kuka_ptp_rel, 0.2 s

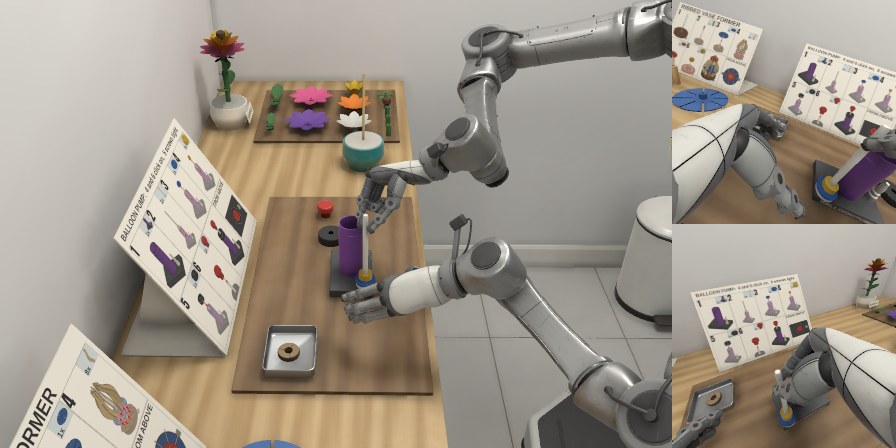R joints 68 33 -86 110 15 -80 152, 663 50 174, 35 54 -77, 84 -55 0, 0, tips 17 40 135, 17 63 136, 7 47 80, -11 44 71. L joints 24 44 -55 115 -11 -61 135, 636 148 98, 49 -59 -64, -77 -63 0, 104, tips 9 10 133, 25 -112 135, 6 -113 135, -11 -113 131. Torso joints 722. Base. Camera 569 1084 906, 12 -81 -58, -99 -14 -2

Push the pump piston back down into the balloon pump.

R: SET_thumb({thumb_x 0.2, thumb_y 7.8, thumb_z -2.3})
R: SET_index({index_x 1.1, index_y -7.3, index_z -2.5})
R: SET_middle({middle_x 0.0, middle_y 0.0, middle_z -2.0})
R: SET_ring({ring_x 0.0, ring_y 0.0, ring_z -1.0})
